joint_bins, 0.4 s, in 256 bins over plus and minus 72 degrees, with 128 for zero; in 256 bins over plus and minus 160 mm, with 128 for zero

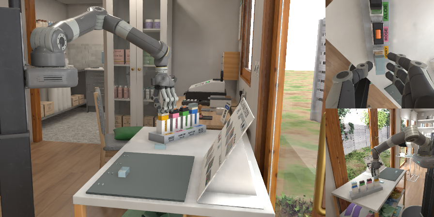R joints -50 68 -68 109 54 70 3, 582 -16 166, 3 -6 -100, 29 -95 6, 37, tips 0 -31 175, 30 28 178, 0 29 178, -30 29 178. Torso joints 892. Base. Camera -69 -1455 438, 41 90 -17, 91 -41 1

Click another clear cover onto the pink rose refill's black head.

127 124 125 129 123 130 129 66 128 127 128 128 129 128 128 129 128 128 130 128 128 128 128 128
